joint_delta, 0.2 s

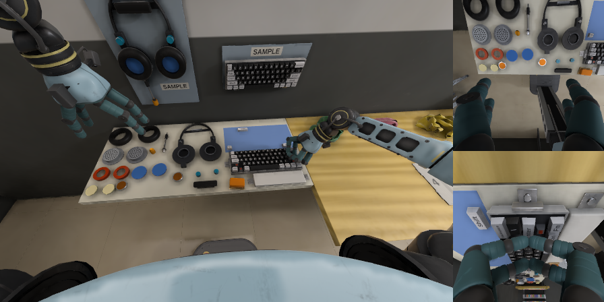R joints 63 74 -80 99 -72 65 16, 443 -287 39, 0 47 -88, -100 0 0, 0, tips 19 -7 109, 19 7 109, -19 7 110, -19 -6 110. L joints 122 61 -95 114 -66 104 -35, 396 239 302, 0 0 -100, 0 -100 0, 112, tips 19 66 131, 19 -66 131, -19 -66 131, -19 66 131. Torso joints 719. Camera 125 -6 558, 57 -4 -82, -8 -100 0

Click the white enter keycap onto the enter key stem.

R495497497495499494495500t500501498i500497498m500496497r500504497
